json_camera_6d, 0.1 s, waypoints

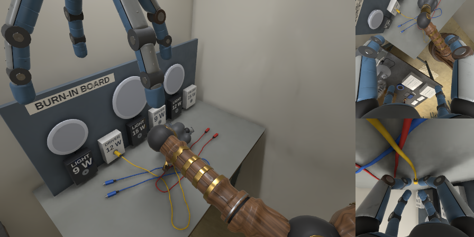R 10 91 854, 21 11 97, -52 -83 21, 32, tips 0 -26 178, 26 0 179, 0 26 179, -27 0 179. L -102 -77 290, -2 80 60, 73 -40 55, 195, tips 0 110 179, 110 0 179, 0 -110 179, -110 0 179. Camera 616, 2 -80 -60
{"right": {"position": [0.010, 0.091, 0.854], "rotation": [-0.825, 0.553, 0.116, -0.524, -0.825, 0.212], "gripper": 0.032, "thumb": [0.000, -0.026, 0.178], "index": [0.026, 0.000, 0.179], "middle": [0.000, 0.026, 0.179], "ring": [-0.027, 0.000, 0.179]}, "left": {"position": [-0.102, -0.077, 0.290], "rotation": [-0.685, -0.448, 0.574, 0.728, -0.403, 0.554], "gripper": 0.195, "thumb": [0.000, 0.110, 0.179], "index": [0.110, 0.000, 0.179], "middle": [0.000, -0.110, 0.179], "ring": [-0.110, 0.000, 0.179]}}

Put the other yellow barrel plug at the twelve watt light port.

{"right": {"position": [0.012, 0.093, 0.855], "rotation": [-0.825, 0.553, 0.116, -0.523, -0.825, 0.213], "gripper": 0.034, "thumb": [0.000, -0.027, 0.179], "index": [0.027, 0.000, 0.179], "middle": [0.000, 0.027, 0.178], "ring": [-0.026, 0.001, 0.178]}, "left": {"position": [-0.102, -0.078, 0.290], "rotation": [-0.686, -0.449, 0.573, 0.728, -0.403, 0.555], "gripper": 0.195, "thumb": [0.000, 0.110, 0.179], "index": [0.110, 0.000, 0.179], "middle": [0.000, -0.110, 0.179], "ring": [-0.110, 0.000, 0.179]}}
